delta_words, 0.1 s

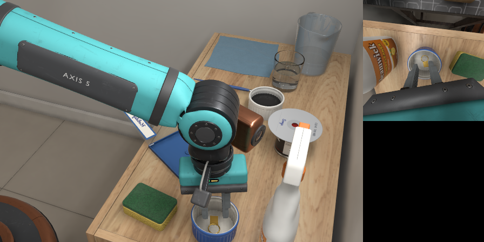R 57 605 452, 8 100 -3, -100 8 2, 26. Camera 669, -1 65 76, 100 1 0

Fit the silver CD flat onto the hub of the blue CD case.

R right 2 up 71 away 21 tipright 2
